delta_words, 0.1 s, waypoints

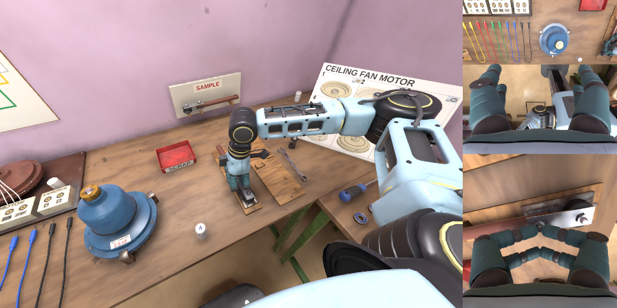R 10 475 321, -8 100 -3, 25 -1 -97, 3, tips 19 -10 108, 19 10 109, -19 6 108, -19 -6 108. L -370 58 144, 0 100 0, 91 0 42, 112, tips 19 66 131, 19 -66 131, -19 -66 131, -19 66 131. Base. Head -25 47. Camera 517, 0 73 68, 100 0 0

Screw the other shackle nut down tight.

R right 7 down 2 away 21 cw 67 close 3t500505497i500490493m500493495r500507495 L right 0 B500500500 E502497
